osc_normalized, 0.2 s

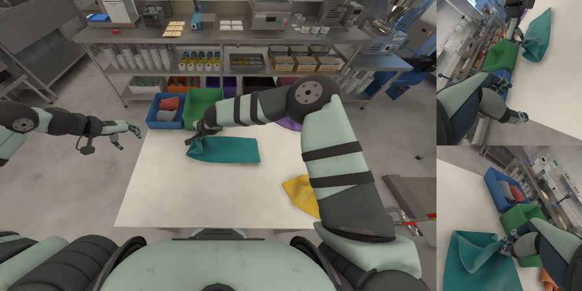R 530 87 882, 2 3 -100, 90 44 3, 0, tips 10 28 106, 19 39 105, 1 41 106, -11 38 102. L 444 336 962, -1 0 -100, -75 66 0, 60, tips 13 -3 105, 18 -75 106, 3 -76 105, -10 -77 103. Base. Head 0 56. Camera 125 3 1411, 56 0 -83, 0 -100 0

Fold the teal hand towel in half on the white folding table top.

[0.046, 0.031, -0.047, -0.047, 0.091, -0.138, 1.00, 0.000, 0.000, 0.000, 0.000, 0.000, 0.000, 0.000, 0.000, 0.000, 0.000, 0.000, 0.000, 0.000, 0.000, 0.000, 0.000, 0.000, 0.000, -0.49, 0.000, 0.000, 0.000, 0.000, 0.000, 0.000, 0.000, 0.000, 0.000, 0.000, 0.000, 0.000, 0.000, 0.000, 0.000, 0.000, 0.000]
